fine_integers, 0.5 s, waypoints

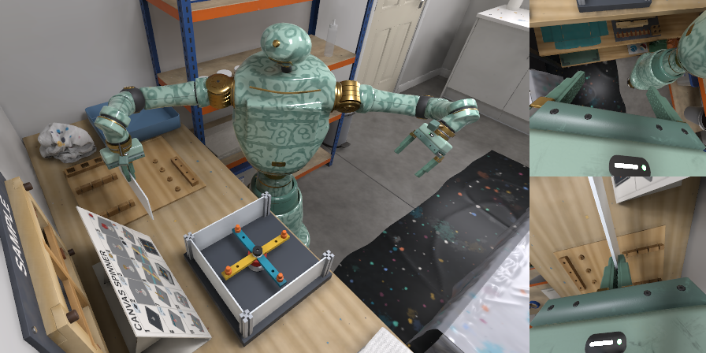R 423 -497 217, 0 -1 -100, 62 -78 1, 4. L 361 411 274, 14 -54 -83, -96 -27 1, 110. Base. Camera 1163 -90 934, -73 2 -68, -1 100 4
42301,-49676,21716,29538,10326,-113,352,36060,41081,27417,21558,-16263,6531,11000,0,0,0

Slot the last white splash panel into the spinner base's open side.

46669,-29792,23647,29591,10338,-14,0,36067,41115,27406,21552,-16259,6544,11000,-7,-4,3
